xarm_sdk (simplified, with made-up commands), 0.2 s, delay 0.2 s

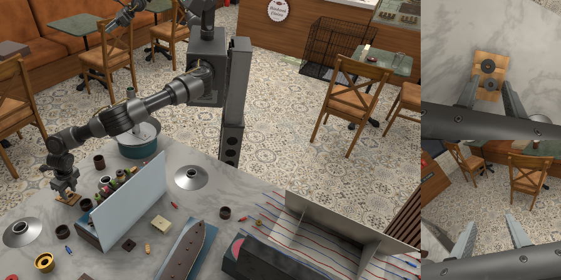R 574 -196 470, 79 20 -58, 25 -97 0, 50. L 601 551 30, 12 -5 -99, -36 -93 0, 39. Base. Camera 36 1354 1036, -2 -77 -64, -100 -2 5
right.set_servo_cartesian([574.2, -196.3, 470.0, 179.8, -54.7, 14.7])
right.set_gripper_position(388)
left.set_servo_cartesian([601.4, 550.7, 29.8, 180.0, -7.1, -21.1])
left.set_gripper_position(302)
base.move(0.0, 0.0, 0.0)

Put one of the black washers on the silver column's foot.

left.set_servo_cartesian([601.4, 550.8, 29.6, 180.0, -7.1, -21.1])
left.set_gripper_position(155)
